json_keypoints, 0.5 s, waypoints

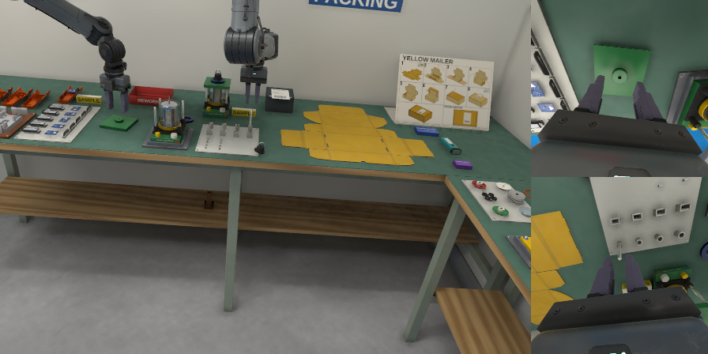R 258 -283 934, 0 0 -100, -1 100 0, 22. L 243 211 870, 0 0 -100, -26 -97 0, 50. Base. Camera -1240 -282 1501, 86 -5 -51, 0 -100 9
{"right": {"points": [258.2, -282.4, 1053.8, 258.3, -303.8, 933.8, 258.1, -261.3, 933.7]}, "left": {"points": [242.9, 211.0, 989.7, 233.8, 177.0, 869.8, 251.8, 244.6, 869.7]}, "base": [0.0, 0.0, 0.000]}

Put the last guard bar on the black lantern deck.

{"right": {"points": [257.4, -282.6, 1008.4, 257.6, -303.6, 888.3, 257.4, -261.2, 888.4]}, "left": {"points": [242.8, 211.2, 989.7, 233.7, 177.2, 869.8, 251.7, 244.8, 869.7]}}
